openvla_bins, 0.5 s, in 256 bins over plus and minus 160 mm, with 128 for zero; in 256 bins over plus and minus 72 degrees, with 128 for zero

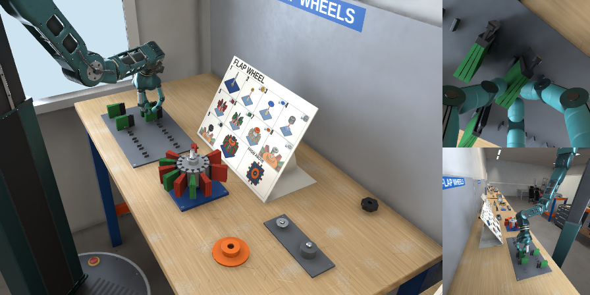R -258 -139 1462, 1 82 57, 56 47 -69, 14, tips 0 -20 153, 12 7 151, -11 6 152. Base. Camera 765, 0 -83 -56

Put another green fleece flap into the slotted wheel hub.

154 110 43 129 161 152 0 128 129 127 127 127 127 130 127 127 128 128 128
